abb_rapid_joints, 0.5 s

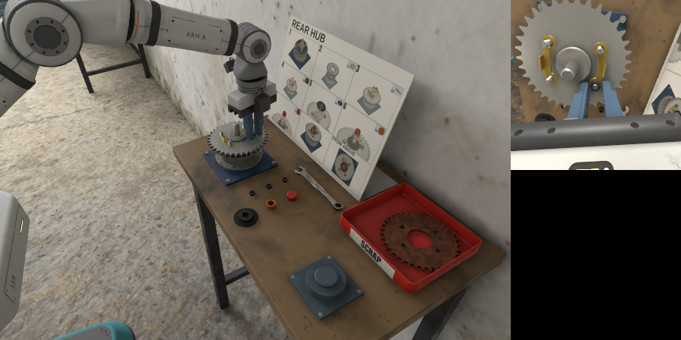R joints -9 51 61 0 68 -101, 742 107 96, -1 0 -100, 94 34 0, 18. Torso joints 483. Base. Camera 498 -594 605, 25 72 -65, 93 -36 -4
MoveAbsJ [-8.9,50.9,61.5,0.2,67.9,-101.3], vmax, fine, tool0;
g_MoveTo 18.2;
Set_torso [482.6];
Set_base [0.0,0.0,0.0];

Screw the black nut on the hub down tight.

MoveAbsJ [-8.9,50.7,61.9,0.3,67.8,-83.0], vmax, fine, tool0;
g_MoveTo 9.2;
Set_base [-0.1,0.0,0.0];
